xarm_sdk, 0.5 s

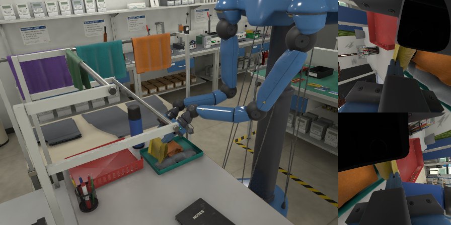R 534 -255 103, 81 16 -56, 58 -11 81, 2. L 534 -153 120, 81 -5 -59, -58 11 -81, 3. Base. Camera 1033 823 834, -43 -78 -45, -86 50 -5
right.set_servo_cartesian([533.6, -255.3, 102.7, 125.0, -10.4, 94.0])
right.set_gripper_position(19)
left.set_servo_cartesian([534.4, -152.8, 119.7, -126.2, 3.6, -96.0])
left.set_gripper_position(23)
base.move(0.0, 0.0, 0.0)

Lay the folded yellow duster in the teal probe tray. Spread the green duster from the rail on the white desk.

right.set_servo_cartesian([512.1, -256.9, 92.4, 130.3, -11.2, 93.9])
right.set_gripper_position(0)
left.set_servo_cartesian([513.5, -153.6, 110.6, -131.5, 3.9, -95.6])
left.set_gripper_position(5)
base.move(0.0, 0.1, 0.0)
